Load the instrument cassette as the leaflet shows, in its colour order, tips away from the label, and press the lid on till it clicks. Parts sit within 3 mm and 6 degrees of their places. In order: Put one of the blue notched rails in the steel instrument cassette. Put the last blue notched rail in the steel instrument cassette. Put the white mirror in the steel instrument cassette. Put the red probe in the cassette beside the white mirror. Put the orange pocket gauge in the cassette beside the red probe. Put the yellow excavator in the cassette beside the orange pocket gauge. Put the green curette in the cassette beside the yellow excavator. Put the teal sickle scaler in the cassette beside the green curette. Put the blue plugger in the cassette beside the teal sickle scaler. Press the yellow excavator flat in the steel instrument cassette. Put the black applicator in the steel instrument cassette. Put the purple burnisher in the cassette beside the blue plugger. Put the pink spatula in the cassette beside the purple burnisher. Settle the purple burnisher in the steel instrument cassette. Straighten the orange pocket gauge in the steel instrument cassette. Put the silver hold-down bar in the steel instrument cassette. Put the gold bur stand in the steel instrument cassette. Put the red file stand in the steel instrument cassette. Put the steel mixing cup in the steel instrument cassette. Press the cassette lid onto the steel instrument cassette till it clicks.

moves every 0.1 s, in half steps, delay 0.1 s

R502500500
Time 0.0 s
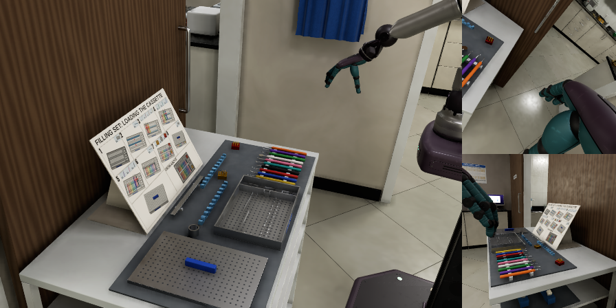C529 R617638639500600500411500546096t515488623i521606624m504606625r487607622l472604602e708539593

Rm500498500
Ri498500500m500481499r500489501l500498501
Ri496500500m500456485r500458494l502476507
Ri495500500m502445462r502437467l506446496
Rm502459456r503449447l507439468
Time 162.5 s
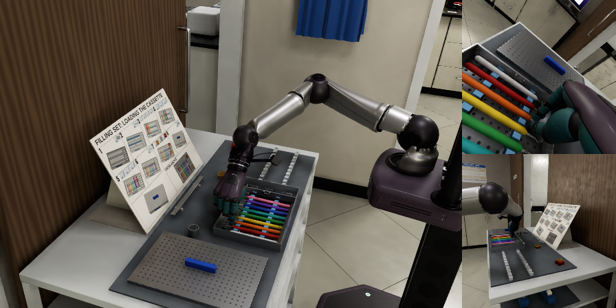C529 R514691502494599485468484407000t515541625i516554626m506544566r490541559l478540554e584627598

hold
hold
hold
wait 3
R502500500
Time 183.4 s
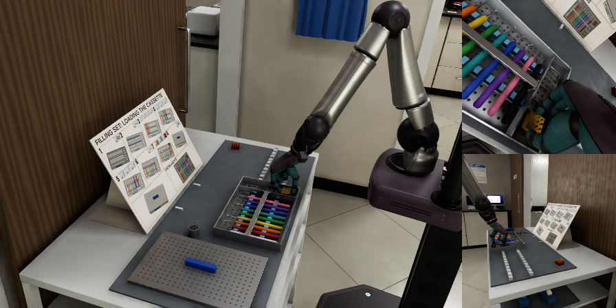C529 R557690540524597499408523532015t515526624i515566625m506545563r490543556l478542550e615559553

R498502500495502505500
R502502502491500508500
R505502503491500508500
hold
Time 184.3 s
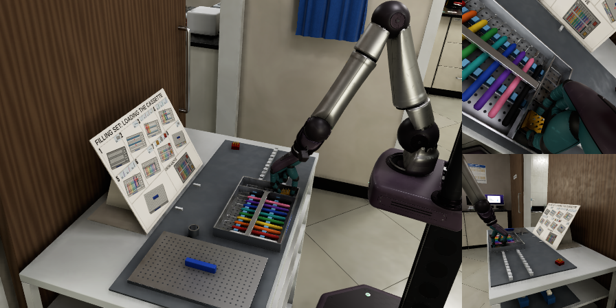C529 R557691540520598495407521531015t515526624i515566625m506545563r490543556l478542550e615558553

Rt500498500i500502500
Rt500498500i500502500
Ri500502500
Ri500501500
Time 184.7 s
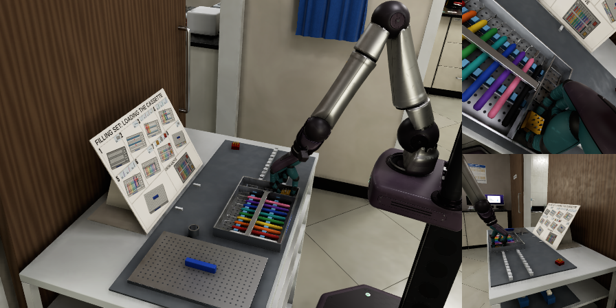C529 R557691540520598495407521531019t515523624i515568625m506545563r490543556l478542550e615558553

hold
hold
R502488502
R502470502
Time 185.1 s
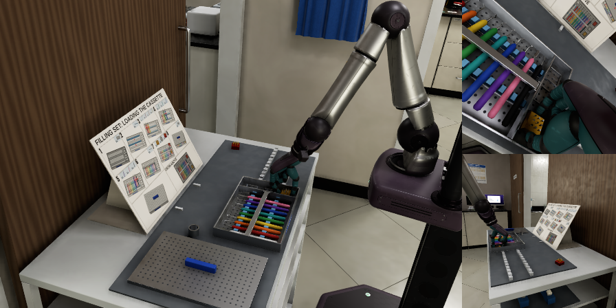C529 R557690540521598495407521531019t515523624i515569625m506545563r490543556l478542550e616558553

R495454517m500499502r500499502l500499501
R482452546501498504500i500501500m500499506r500497503l500499503
R467462579501494506500t500499500i500502500m500498507r500498507l501498506
R457478603501492508500i500502501m500499507l500499504
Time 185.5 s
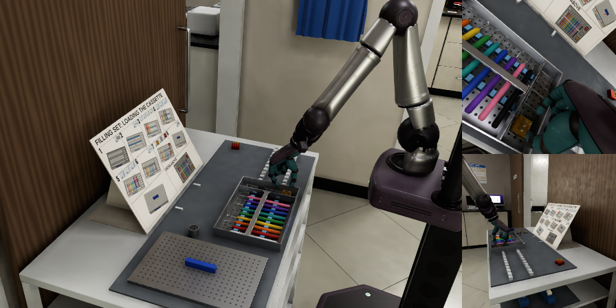C529 R554683546519598495407519530019t515523624i515570625m506543568r490541559l478540554e622556556

R453490614501492508500m500500505r500500503
R450496618502492510500m500500502r500500502l500500502
R450498620502492510500m500501502r500500502
R450498620502490510500e500536595
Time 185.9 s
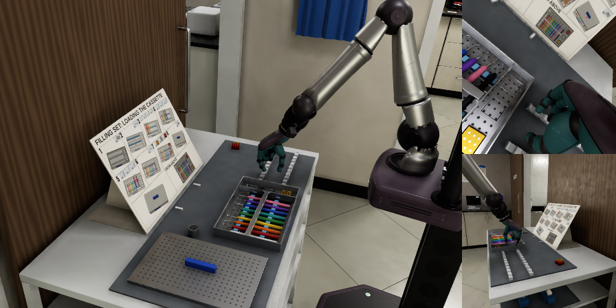C529 R545682565515599497404515525020t515522624i515571626m506543573r490541564l478540557e621559567

R450498620502492510500r500500502l501500502e506542605
R450498620502492510500e511550608
R452498620502492510500
R452498620502492510500l500499501
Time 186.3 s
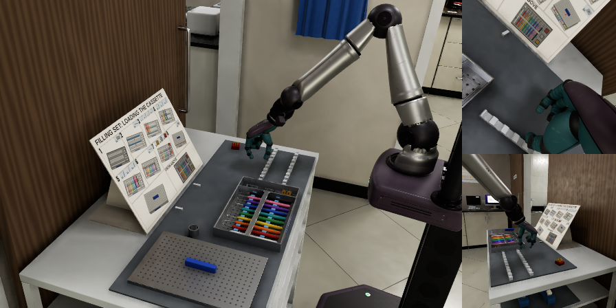C529 R535682585510600498403510520020t515522624i515571626m506544574r490541566l479540559e623567586

R450498620502492510500
R450498618502490510500
R449498616502492510500
R453500616502492510500
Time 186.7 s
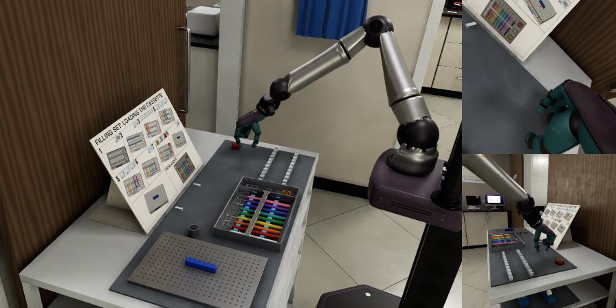C529 R526682606505600499401505515020t515522624i515571626m506544574r490541566l478539560e625580603

R460508598502494510500
R472524572501494508500
R485528539
R493520517
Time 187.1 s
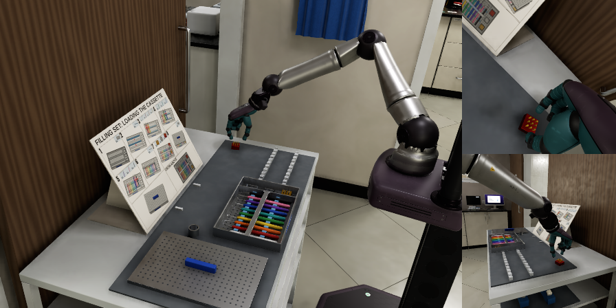C529 R520685620500600500401501511020t515522624i515571626m506544574r490541566l478539560e626592612

hold
hold
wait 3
R501498496
hold
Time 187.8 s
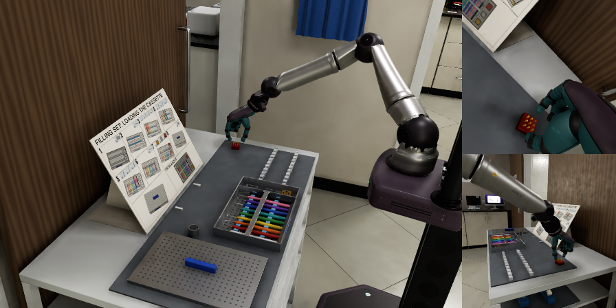C529 R520686621500600500401500511020t515522624i515571626m506544574r490541566l478539560e625593613

hold
R500498498
hold
hold
